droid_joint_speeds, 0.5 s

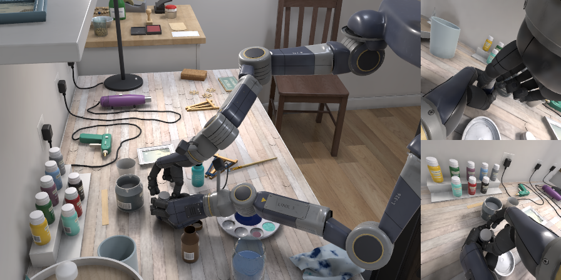R joints 4 82 -97 59 45 -74 119, 665 -10 75, 24 24 -94, 71 -71 0, 41, tips 14 18 124, 24 74 126, 6 75 125, -10 40 66, -22 39 60. L joints 12 35 -58 65 -35 -26 139, 676 -25 35, 55 -73 -41, -82 -57 -9, 1, tips 18 -43 120, 27 -59 123, 9 -59 124, -10 -45 57, -22 -42 51. Torso joints 498. Camera 693 847 768, -14 -84 -53, -99 16 2

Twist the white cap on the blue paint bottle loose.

[0.00, 0.00, 0.00, 0.00, 0.00, 0.00, 0.00, 0.60, 0.003, 0.001, 0.000, 0.000, 0.000, 0.000, 0.000, 0.000, 0.000, 0.000, 0.000, 0.000, 0.000, 0.000, 0.000, 0.00, 0.00, 0.00, 0.00, 0.00, 0.00, 0.00, 0.59, -0.006, 0.047, 0.007, 0.002, -0.040, 0.005, -0.001, -0.037, 0.004, 0.000, 0.004, 0.009, -0.001, 0.002, 0.006, 0.000]
